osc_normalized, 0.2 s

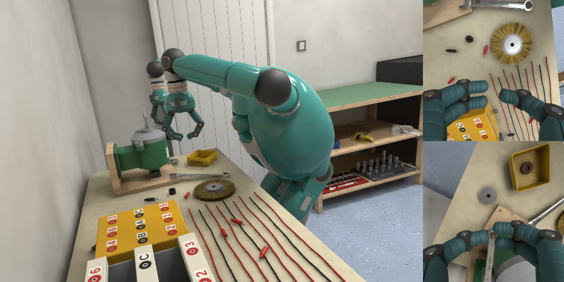R 462 -115 984, 5 14 -99, -53 84 9, 6, tips 0 -15 130, 12 7 130, -12 9 131. L 457 279 1019, 0 0 -100, -92 38 0, 14, tips 0 16 130, 12 -15 131, -12 -15 131. Base. Camera 638 1173 1282, -27 -92 -29, -94 32 -12

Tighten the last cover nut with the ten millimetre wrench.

[-0.004, 0.011, -0.004, 0.010, -0.001, -0.023, 1.00, 0.000, 0.000, 0.000, 0.000, 0.000, 0.000, 0.000, 0.000, 0.000, 0.000, 0.000, 0.000, 0.000, 0.000, 0.000, 0.78, 0.000, 0.000, 0.000, 0.000, 0.000, 0.000, 0.000, 0.000, 0.000, 0.000, 0.000, 0.000]
